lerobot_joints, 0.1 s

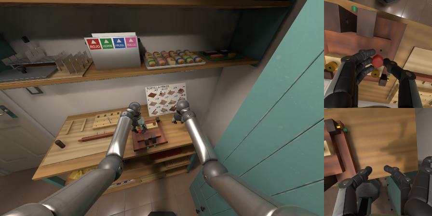R joints 34 -2 -13 75 -9 -91 103, 700 -133 173, 30 -4 -95, 14 -99 8, 27, tips 0 -23 145, 23 101 130, 0 22 147, -23 101 131. L joints 37 -5 3 62 -31 -101 -36, 654 171 125, -1 0 -100, -39 92 0, 24, tips 0 21 145, 23 -15 146, 0 -21 148, -23 -15 146. Torso joints 936. Base. Head 0 41. Camera 141 0 810, 75 0 -66, 0 -100 0
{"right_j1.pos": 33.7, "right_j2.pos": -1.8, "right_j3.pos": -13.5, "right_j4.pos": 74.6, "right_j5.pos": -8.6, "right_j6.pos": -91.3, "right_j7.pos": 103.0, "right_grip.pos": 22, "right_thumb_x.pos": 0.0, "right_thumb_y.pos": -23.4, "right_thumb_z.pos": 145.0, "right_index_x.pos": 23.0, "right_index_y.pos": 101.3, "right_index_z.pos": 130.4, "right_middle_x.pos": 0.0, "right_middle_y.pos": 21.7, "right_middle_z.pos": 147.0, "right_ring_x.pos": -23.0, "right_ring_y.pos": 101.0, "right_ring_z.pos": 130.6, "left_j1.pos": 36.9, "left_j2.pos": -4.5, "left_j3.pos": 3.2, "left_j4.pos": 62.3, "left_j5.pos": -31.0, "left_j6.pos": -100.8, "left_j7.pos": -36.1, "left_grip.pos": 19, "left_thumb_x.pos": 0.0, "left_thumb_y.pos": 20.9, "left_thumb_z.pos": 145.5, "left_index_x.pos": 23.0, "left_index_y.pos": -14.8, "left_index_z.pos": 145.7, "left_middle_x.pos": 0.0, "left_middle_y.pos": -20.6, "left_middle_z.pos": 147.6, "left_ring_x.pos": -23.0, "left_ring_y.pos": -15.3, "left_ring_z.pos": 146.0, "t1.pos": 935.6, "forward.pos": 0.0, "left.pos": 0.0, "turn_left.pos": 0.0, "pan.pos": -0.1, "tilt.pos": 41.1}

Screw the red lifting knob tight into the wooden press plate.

{"right_j1.pos": 33.7, "right_j2.pos": -1.8, "right_j3.pos": -13.5, "right_j4.pos": 74.7, "right_j5.pos": -8.6, "right_j6.pos": -91.3, "right_j7.pos": 103.0, "right_grip.pos": 22, "right_thumb_x.pos": 0.0, "right_thumb_y.pos": -23.6, "right_thumb_z.pos": 144.9, "right_index_x.pos": 23.0, "right_index_y.pos": 103.1, "right_index_z.pos": 128.6, "right_middle_x.pos": 0.0, "right_middle_y.pos": 21.8, "right_middle_z.pos": 146.9, "right_ring_x.pos": -23.0, "right_ring_y.pos": 103.5, "right_ring_z.pos": 128.2, "left_j1.pos": 36.3, "left_j2.pos": -4.4, "left_j3.pos": 3.2, "left_j4.pos": 62.8, "left_j5.pos": -31.1, "left_j6.pos": -100.7, "left_j7.pos": -36.1, "left_grip.pos": 7, "left_thumb_x.pos": 0.0, "left_thumb_y.pos": 16.8, "left_thumb_z.pos": 144.0, "left_index_x.pos": 23.0, "left_index_y.pos": -14.9, "left_index_z.pos": 145.6, "left_middle_x.pos": 0.0, "left_middle_y.pos": -13.5, "left_middle_z.pos": 145.3, "left_ring_x.pos": -23.0, "left_ring_y.pos": -15.4, "left_ring_z.pos": 145.9, "t1.pos": 935.6, "forward.pos": 0.0, "left.pos": 0.0, "turn_left.pos": 0.0, "pan.pos": -0.1, "tilt.pos": 41.1}
